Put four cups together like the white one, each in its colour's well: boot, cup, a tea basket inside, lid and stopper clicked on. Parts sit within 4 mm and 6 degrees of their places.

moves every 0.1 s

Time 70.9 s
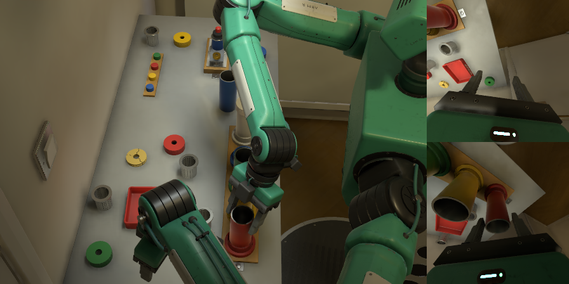C550 R517744397474594477565499424063e517670498 L474722361485598509451500413070e537684283

R501473504e505484507
R501464515500501500500
R501461528501503499500
R500467541501504499500
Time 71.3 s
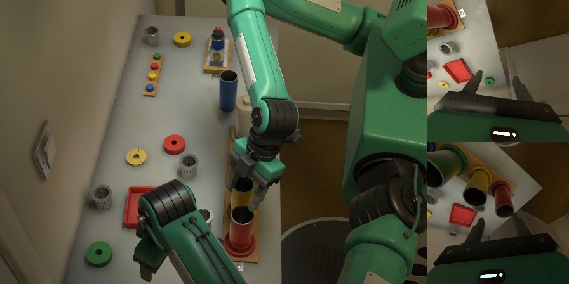C550 R516730403474594478563499423063e520661506 L474722361485598509451500413070e537684283

R500477548501504498500
R499485552501505498500
R499490553502505498509
R500493554502505498500e520500548
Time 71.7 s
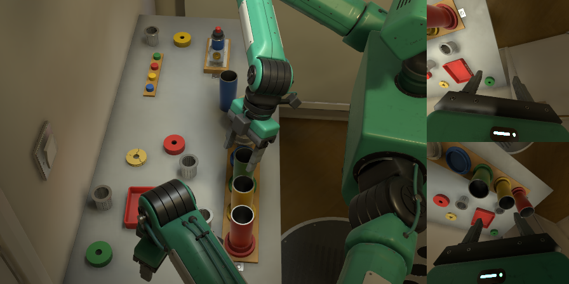C550 R515722428475595481557499418072e527659527 L474722361485598509451500413070e537684283

R500496555501506498500e523503548
R499498555501506498500e525506548
R499500555502505497500e527508546
R499502555502505497500e530508544
